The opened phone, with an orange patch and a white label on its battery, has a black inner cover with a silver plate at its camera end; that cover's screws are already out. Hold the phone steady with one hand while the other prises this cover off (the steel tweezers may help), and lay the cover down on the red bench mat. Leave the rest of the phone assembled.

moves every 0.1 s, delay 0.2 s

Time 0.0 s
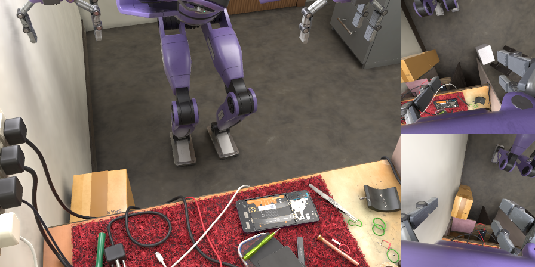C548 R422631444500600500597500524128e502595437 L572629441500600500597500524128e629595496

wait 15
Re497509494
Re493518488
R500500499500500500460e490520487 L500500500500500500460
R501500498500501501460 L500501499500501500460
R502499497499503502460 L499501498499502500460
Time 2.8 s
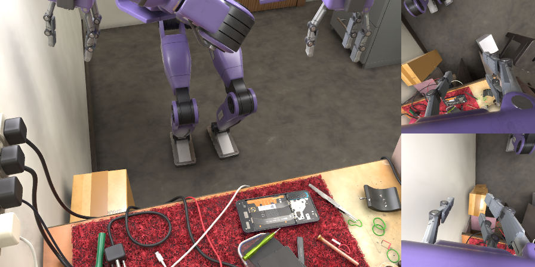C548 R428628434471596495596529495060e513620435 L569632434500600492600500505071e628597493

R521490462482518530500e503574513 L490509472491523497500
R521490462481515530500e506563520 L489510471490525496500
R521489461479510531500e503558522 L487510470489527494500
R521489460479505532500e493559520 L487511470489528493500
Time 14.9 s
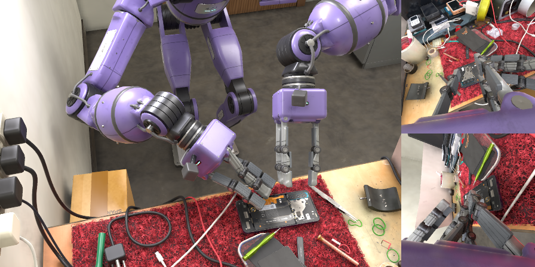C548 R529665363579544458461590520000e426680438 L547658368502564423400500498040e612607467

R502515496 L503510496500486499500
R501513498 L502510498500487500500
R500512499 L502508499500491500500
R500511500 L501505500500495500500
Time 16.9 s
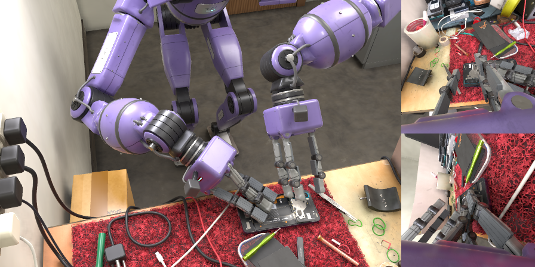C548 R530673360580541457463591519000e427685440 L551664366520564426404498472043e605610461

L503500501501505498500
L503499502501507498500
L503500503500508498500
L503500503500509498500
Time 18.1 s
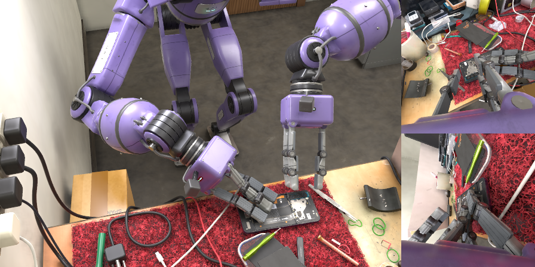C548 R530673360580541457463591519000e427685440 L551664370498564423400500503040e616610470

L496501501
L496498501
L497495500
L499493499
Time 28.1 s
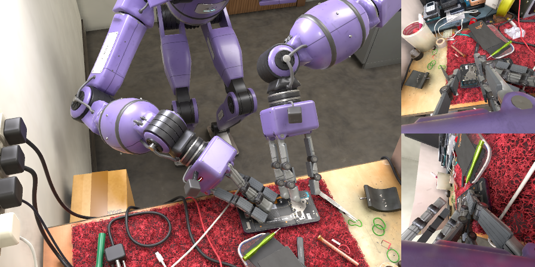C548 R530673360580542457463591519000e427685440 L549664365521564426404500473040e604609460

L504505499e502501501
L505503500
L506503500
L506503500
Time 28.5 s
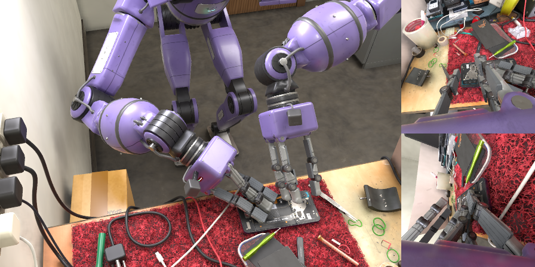C548 R530673360580542457463591519000e427685440 L549665365522564426404500471041e602610459

L507503500
L509503500
L510503500
L511502500
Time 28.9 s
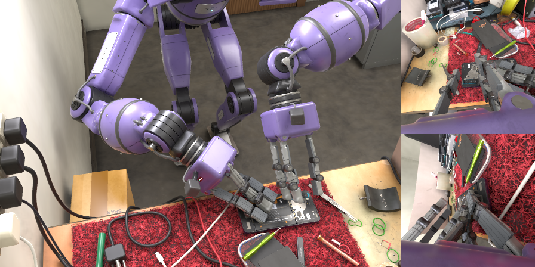C548 R530673360580541457463591519000e427685440 L550665365521564426404499472043e604610460

L511502500501499498506
hold
hold
hold
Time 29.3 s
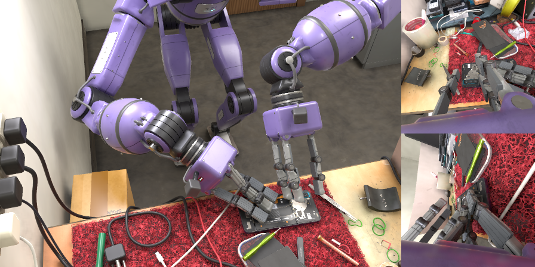C548 R531673360580541457463591519000e428685440 L551665366520564426404497472044e605610460

hold
hold
hold
hold
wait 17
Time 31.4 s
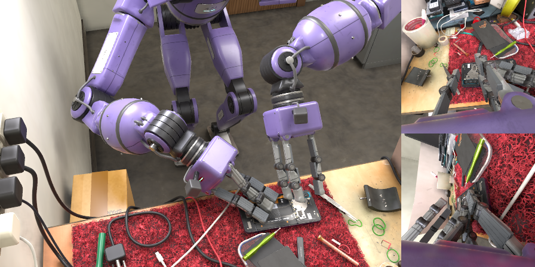C548 R531674360580541457463591519000e428685440 L551665366520564426404497472043e605610460

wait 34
L509502499
L509501499
L509500500
L509500500
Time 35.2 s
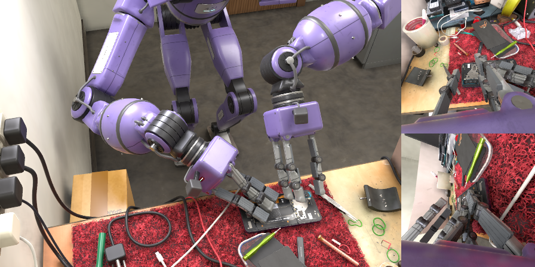C548 R531674360581541457463591519000e428685440 L551665366520564426404497472043e605610461

L509501500
L508501499
R497512498 L507501500501500497500
L507502500501501497500
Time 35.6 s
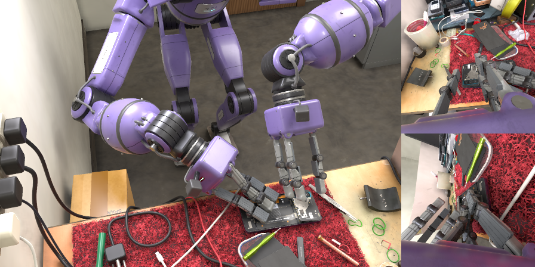C548 R531674360581541457463591519000e428685440 L551664366520564426404497472043e605610461

L507503500
hold
hold
hold
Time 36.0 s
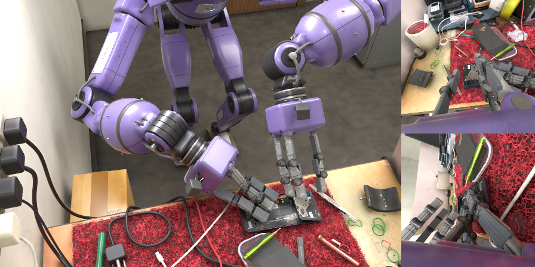C548 R531674360581541457463591519000e428685440 L551663366519563425404497473042e606609461

hold
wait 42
L506503501502503497500
L505503503502507497500
L505503504501509498500
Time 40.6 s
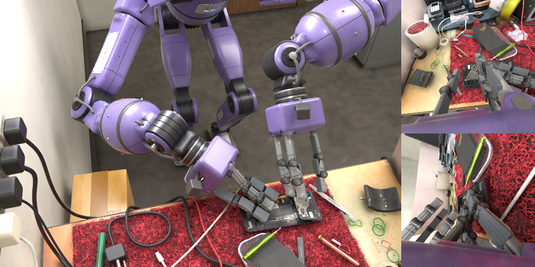C548 R531674361581541458463591519000e428685440 L551663366519563425404497473042e606609461

L505503504501510498500
L506503503501510497500
L506504503501510497500
L506506502501510497500
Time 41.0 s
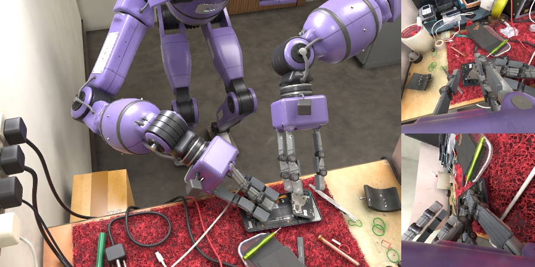C548 R531674361581541458463591519000e428685440 L551662368509564423401497486042e611609465

L507506502500508498500
L506507501500505498500
L506508499500503497500
L505508498
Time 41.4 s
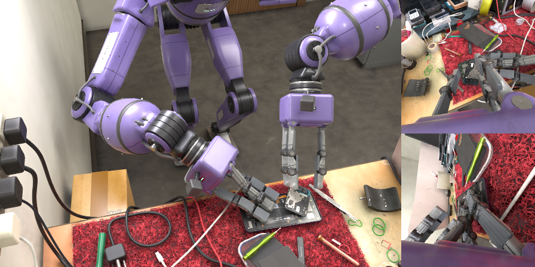C548 R531674361581541458463591519000e428685440 L550663369499564423400498500042e616610470

L504506499
L502503499
L501500499
L501496499
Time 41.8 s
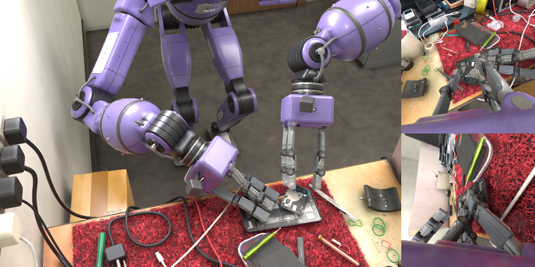C548 R531674360581541457463591519000e428685440 L550664371496564423400498504041e617611470

L501493499
L501495499500500499510
hold
hold
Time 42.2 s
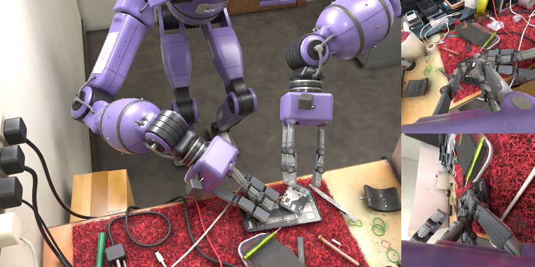C548 R531674360581541457463591519000e428685440 L550663371497564423400500504040e617610470

L499501498
L499501498500500500490
hold
hold
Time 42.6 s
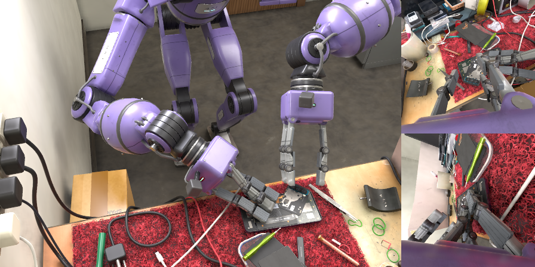C548 R531674360581541457463591519000e428685440 L550662371497564423400500504050e617610470

hold
hold
hold
hold
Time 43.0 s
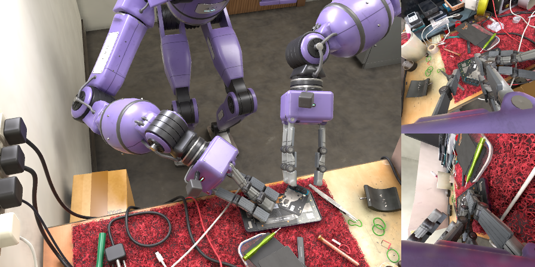C548 R531674360581541457463591519000e428685440 L550662371497564423400500504040e617610470

hold
hold
hold
hold
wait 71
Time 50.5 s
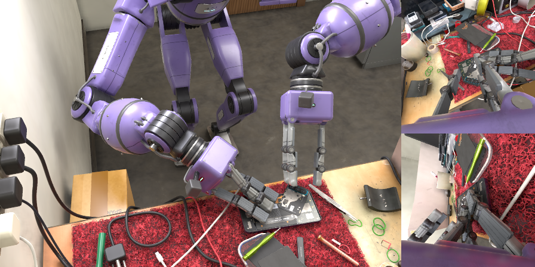C548 R531674360580541457463591519000e428685440 L550662371497564423400500504040e617610470

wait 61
R498503499 L506502494500500503500
R498495499502500503522 L513502490500500506500
R498486501 L518503487501499509500e511504508
R500480505 L518503487500499511500e511505509
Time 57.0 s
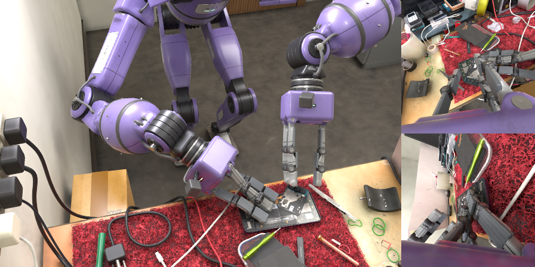C548 R531673360580542458463591520000e428684440 L551662370496564423400498504040e617610471

R505483511502502506500 L516505489500500511500
R510491514504504512500 L514507492500500510500
R512493515505505514500 L508505495500500508500
R511496515505504514500 L504504498500499505500
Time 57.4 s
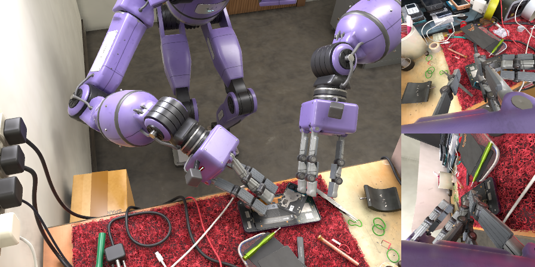C548 R531667363577547458458588522000e428680437 L559664365487563423401484503040e622613475

R510497512505504514500 L501504499
R509499510506504514500 L501506499
R508501507506504514500 L500505500
R507502505505505514500
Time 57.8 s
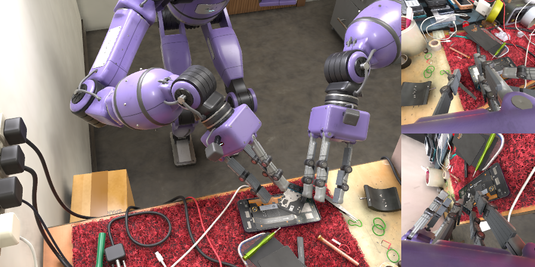C548 R536665369562565456443576531022e434670429 L561665364483561423403475502040e623615476

R506504504505505514500 L499501500
R505505502504504513500
R503505500503503509500
R502504500503501506500
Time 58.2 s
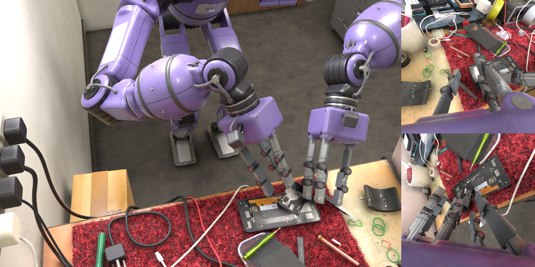C548 R539666371544579458431560541022e445661423 L561667364483561423403476502040e623616476

R502506499
R504508498
R505507497
R505504497
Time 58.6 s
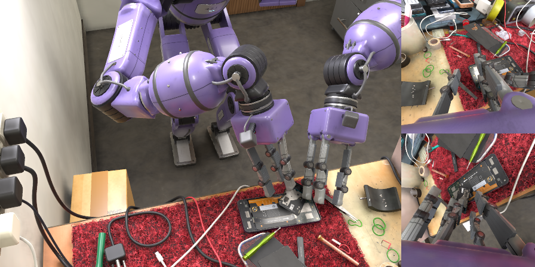C548 R540668371534585460426551544022e450657422 L561667364483561423403476502040e623616476

R505502497
R504502497499500499500
R502500498496500495500
R500499500493500491500
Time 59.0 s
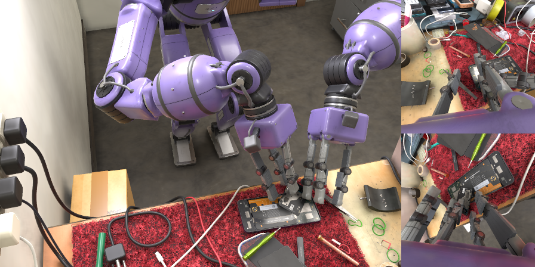C548 R542669370534585460426551544022e452658422 L561667364483561423403476502040e623616476

R499497501492499489500
R498496501493499488500
R497496501495500486500
R497497500497502486500
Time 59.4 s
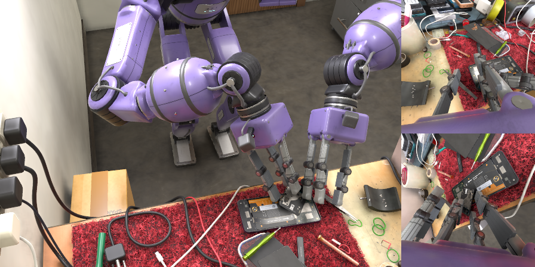C548 R542669370544577453432562539022e446663424 L561667364483561423403476502040e623616476

R497499500499505486500
R498500500501506485500
R499501499500500487500 L500501500
R501501498497493491500
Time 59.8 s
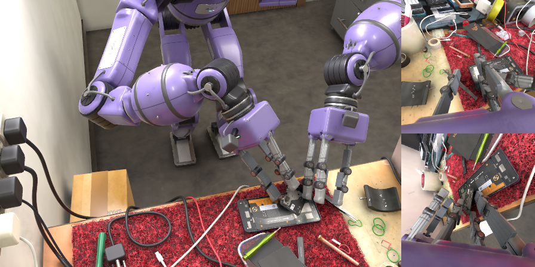C548 R541667371556566449446575537022e439671428 L561667364483561423403475502040e623616476

R503501496495489493500
R504501496494488494500
R504501496494491495500
R504500497496494497478
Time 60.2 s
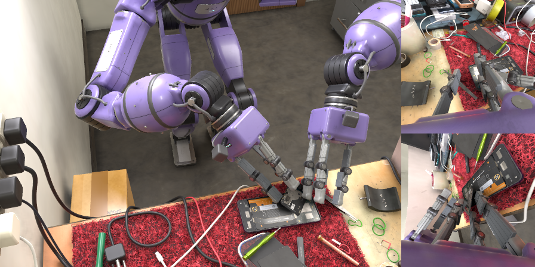C548 R541668370568554450458584535022e433677433 L561667364483561423403475502040e624616476

R503501498 L500501500
R501500499499499500500 L500499500
L502496502
L504493506
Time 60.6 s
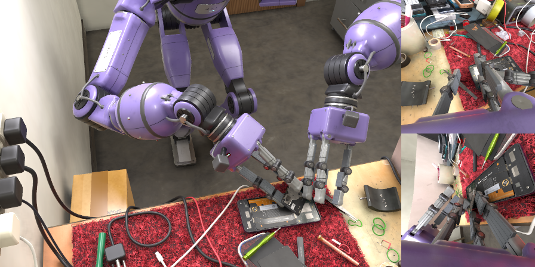C548 R543668369577547456460588524020e432679434 L561667364483561423403475502040e624616476

L508488513
L514482519
R500497500 L519478527
R500495501 L521477533
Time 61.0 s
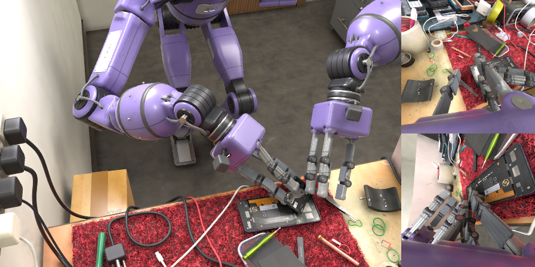C548 R543668369577547456459588523001e432678434 L562664365483561423403475502040e625614479

R497490502 L521479534
R495487503e499495498 L518483531
R496491502e500497499 L510491519
Re501499500 L503497506
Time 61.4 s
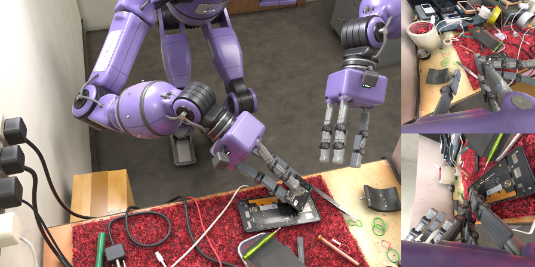C548 R542665369577546456460589523001e432677434 L571654380483561423403476502040e633611494

hold
hold
hold
L500500500
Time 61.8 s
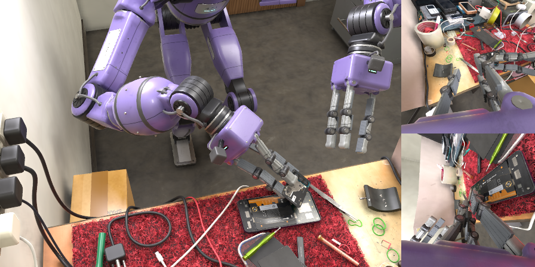C548 R541663369577547456459588523001e432677434 L574652385483561423403476502040e635610499

L500499501
hold
hold
hold
hold
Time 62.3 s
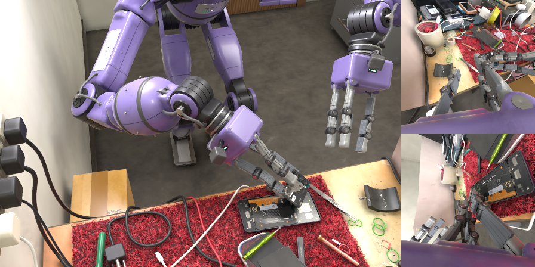C548 R541663369577547456460588523001e432677434 L574651385483561423403476502040e635610499

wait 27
R497499499500503499500
R493497497499506498500
R486495494497512496500
R479494492496518495500
R468493490494524494500
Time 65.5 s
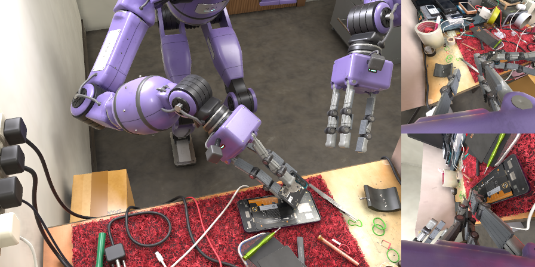C548 R540663369575545452462589524001e431678434 L574651385483561423403476502040e635610499

R459492487493528494500e498523515
R451493486494530495500e501523514
R445496486496531497500e502517511
R443498486498530499500 L500499500
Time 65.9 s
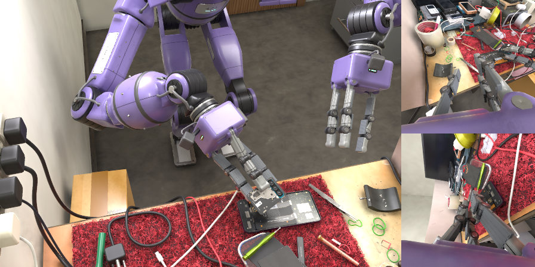C548 R524659363555533423481594527001e428685440 L574651385483561423403476502040e636610499

R443501487500528500500
R444505489503525501500
R447508491505524501500
R452510493508521501500
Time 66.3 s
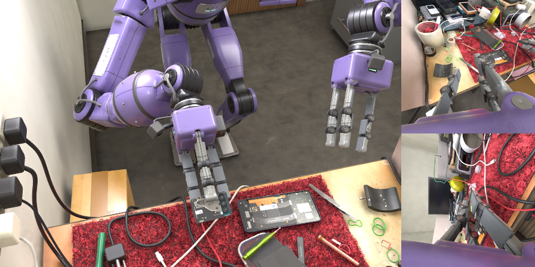C548 R500659357519531407495595531001e427690444 L574651385483561423403476502040e635610499

R460511495510518501500
R470511497510515500500
R479510498509511499500
R488507499507507499500
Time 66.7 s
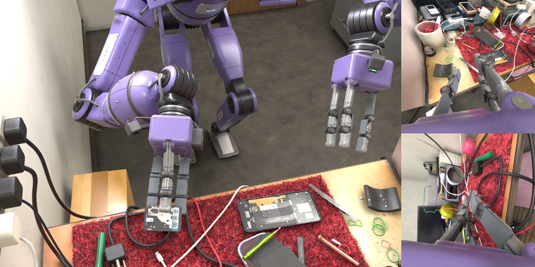C548 R482662354494540409503592540001e427688443 L574651385483561423403476502040e636610499

R494504500505504500500
R498502500
R499501500
hold
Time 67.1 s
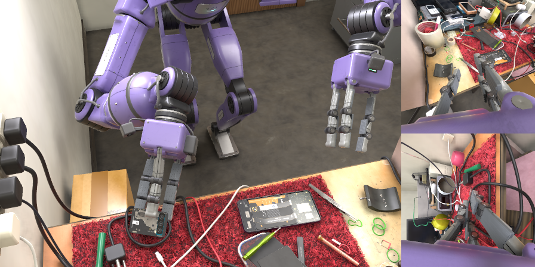C548 R476666353483550415509587549001e429687441 L574651385483561423403476502040e636610499

hold
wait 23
R500504500500501499500
R499507501500502500500
R499510501500503500500
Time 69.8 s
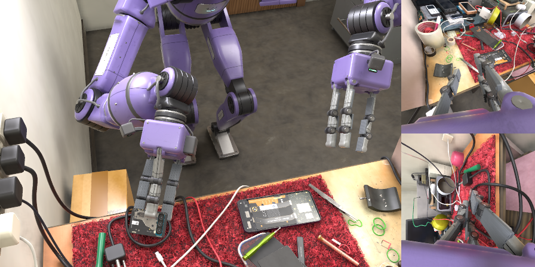C548 R476666353483550415509587549001e429687441 L574651385483561423403476502040e635610499

R499510501500503500500
R500508500500502500500
R500505500500501500500
R499503497
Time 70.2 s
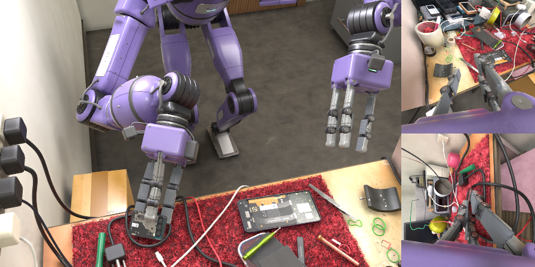C548 R475670353480550416511587549001e430689442 L574651385483561423403476502040e636610499

R499501495
R499500496
hold
hold
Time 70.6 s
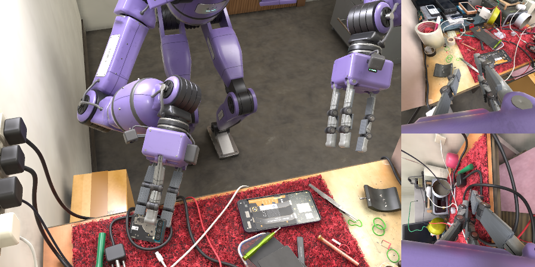C548 R475671352480550416512587548001e430689442 L574651385483561423403476502040e635610499

hold
hold
hold
hold
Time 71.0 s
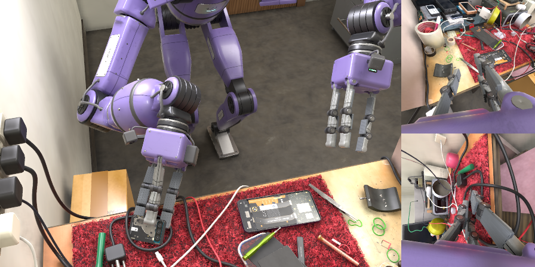C548 R475671352480550416512587548001e430689442 L574651385483561423403476502040e635610499

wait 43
R500500500500501500510
R500500500500501500508
hold
hold
hold
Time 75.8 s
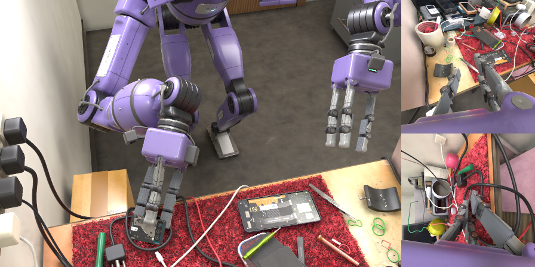C548 R475671352479550416512587548001e430689441 L574651385483561423403476502040e635610499

hold
R500500499501500500500
R500497499504500499500
R500495499507500498500
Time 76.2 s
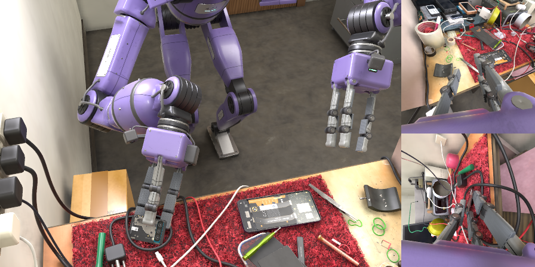C548 R475671352479550416512587548013e430689441 L574651385483561423403476502040e635610499

R500495500510500497500
R500497501512500497500
R501498502512499497500
R502499504510500497500
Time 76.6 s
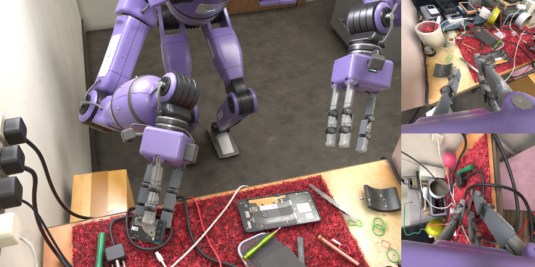C548 R475669352480558421515581557014e433686438 L574651385483561423403476502040e636610499

R502499506507500498500
R502499507
R502497508500500500500
R502493509497500501500
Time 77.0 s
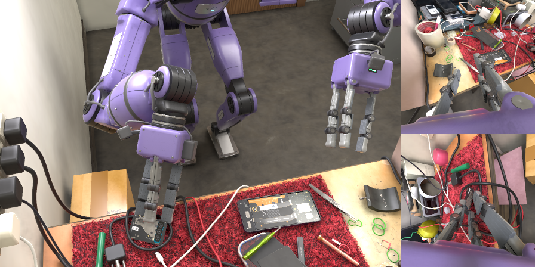C548 R476669354483570431517571568014e437682435 L574651385483561423403476502040e636610499

R503487511495500501500
R504481514494500502500
R506475519492500502500e491488496
R507473522492500502500e472467494
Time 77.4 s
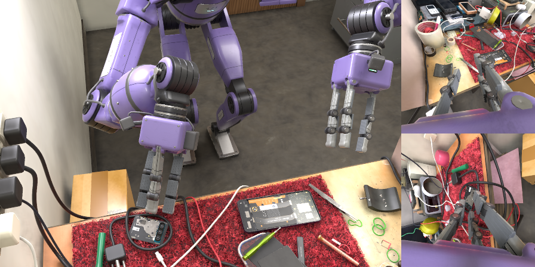C548 R476666357483568429516573566014e436682435 L574651385483562423403476502040e636610499

R506477521494500502500e463452494
R503484517496501501500e470457496
R501493508e486478499
R500499501e496493500
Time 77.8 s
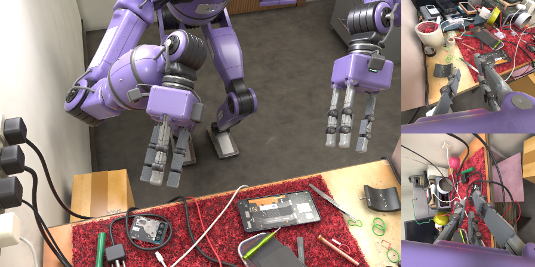C548 R479655367481558421514581557014e427670433 L574651385483561423403476502040e636610499

hold
hold
hold
hold
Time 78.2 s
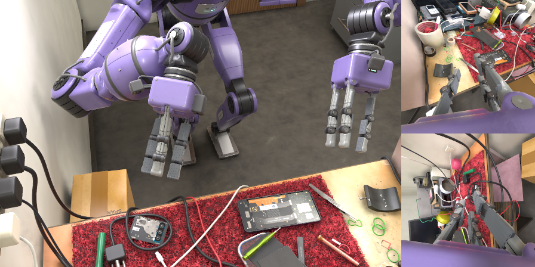C548 R479653369480557420514582555014e423664432 L574651385483562423403476502040e635610499

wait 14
R500507486500501497500
R501514471499502493500
R501521463499504489500
R500524463499505487500
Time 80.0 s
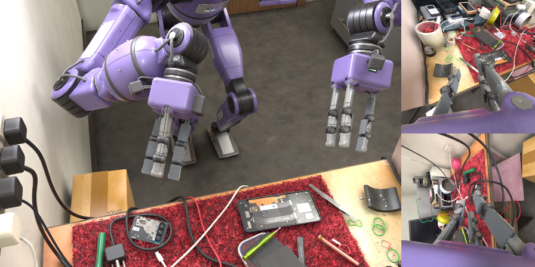C548 R479654367481558421516582555014e423665432 L574651385483561423403476502040e636610499

R499522471498504487500
R499518481498504489500
R499512490498503492500
R500508495499502495500
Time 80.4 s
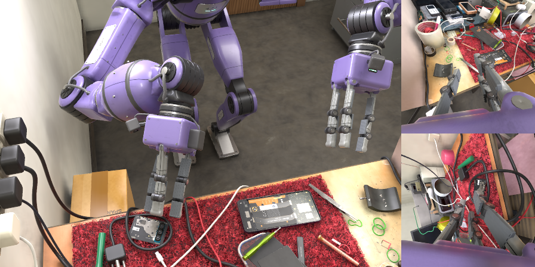C548 R480663352486560421533578553014e426671434 L574651385483562423403476502040e635610499

R499506498
R499505498
R499504498
R500503498
